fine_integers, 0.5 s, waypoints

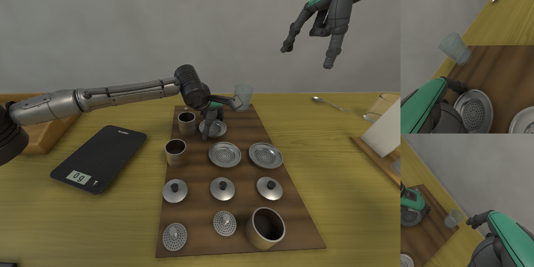R 603 -229 417, 1 0 -100, 94 35 1, 96, tips 16 -8 124, 24 102 125, 6 103 125, -10 40 66, -21 39 60. L 639 -41 176, 1 0 -100, -87 49 -1, 96, tips 15 13 123, 24 -106 124, 6 -106 125, -10 -41 66, -21 -39 60. Base. Head 0 24. Camera 240 0 523, 72 0 -69, 0 -100 0
60336,-22931,41704,17928,25699,26,9569,1554,-818,12357,2385,10232,12548,589,10270,12529,-1005,4019,6590,-2106,3914,5982,63886,-4133,17602,-15861,27053,-111,9600,1521,1253,12290,2389,-10572,12432,590,-10629,12521,-980,-4066,6640,-2147,-3878,5954,0,0,0,7,4173

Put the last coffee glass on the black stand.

60289,-23003,41784,17928,25699,26,9537,1556,-828,12354,2380,10227,12551,583,10324,12521,-1010,4009,6589,-2072,3919,5988,63895,-4107,17687,-15855,27051,-110,7273,1522,207,12403,2386,-9365,12550,589,-9432,12520,-985,-4068,6589,-2146,-3920,5938,-33,31,2,-54,4173
